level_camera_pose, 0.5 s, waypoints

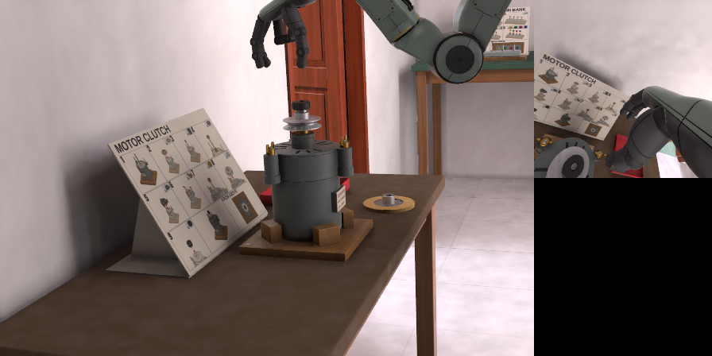R 21 154 1661, -1 100 1, -80 -1 59, 80, tips 20 7 149, 30 107 150, 8 105 150, -13 49 80. Camera 539, -2 24 97, 100 7 0
R505539665499600501420499559080t500500500i500500500m500500500r500500500

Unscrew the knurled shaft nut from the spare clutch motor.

R512539641500600500417500556064t500508500i500490500m500491500
